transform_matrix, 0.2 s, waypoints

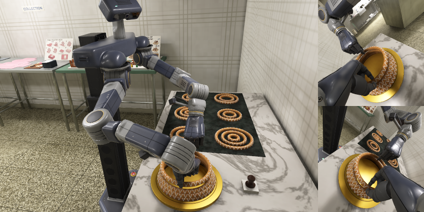R 396 -518 83, 0 0 -100, 7 100 0, 1, tips 15 37 124, 15 60 126, 7 45 64, -10 43 56, -22 42 51. L 409 -342 82, 0 0 -100, 7 100 0, 1, tips 16 -37 124, 16 -60 126, 7 -45 63, -10 -43 56, -22 -42 51. Base. Camera 458 -1044 617, -21 88 -43, 98 20 -5
right matrix: -0.997 0.073 -0.002 0.396 0.073 0.997 0.001 -0.518 0.002 0.001 -1.000 0.083; gripper: 0.001; thumb: 0.015 0.037 0.124; index: 0.015 0.060 0.126; middle: 0.007 0.045 0.064; ring: -0.010 0.043 0.056; little: -0.022 0.042 0.051
left matrix: -0.998 0.069 -0.001 0.409 0.069 0.998 -0.002 -0.342 0.001 -0.002 -1.000 0.082; gripper: 0.001; thumb: 0.016 -0.037 0.124; index: 0.016 -0.060 0.126; middle: 0.007 -0.045 0.063; ring: -0.010 -0.043 0.056; little: -0.022 -0.042 0.051
base: 0.000 0.000 0.000

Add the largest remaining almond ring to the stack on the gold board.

right matrix: -0.997 0.073 -0.003 0.397 0.073 0.997 0.001 -0.518 0.003 0.000 -1.000 0.072; gripper: 0.000; thumb: 0.016 0.045 0.122; index: 0.016 0.050 0.123; middle: 0.007 0.045 0.063; ring: -0.011 0.043 0.056; little: -0.021 0.041 0.052
left matrix: -0.998 0.068 -0.001 0.410 0.068 0.998 -0.001 -0.341 0.001 -0.001 -1.000 0.072; thumb: 0.017 -0.044 0.122; index: 0.017 -0.051 0.123; little: -0.021 -0.041 0.052
